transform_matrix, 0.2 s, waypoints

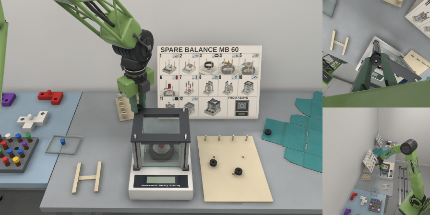R 701 24 203, 0 0 -100, 98 -18 0, 25. Base. Camera 141 -451 814, 64 44 -64, 56 -83 -1
matrix: 0.182 0.983 0.000 0.701 0.983 -0.182 -0.001 0.024 -0.001 0.000 -1.000 0.203; gripper: 0.025
base: 0.000 0.000 0.000

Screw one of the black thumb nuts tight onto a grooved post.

matrix: 0.515 0.857 -0.001 0.701 0.857 -0.515 -0.001 0.024 -0.001 0.000 -1.000 0.203; gripper: 0.016
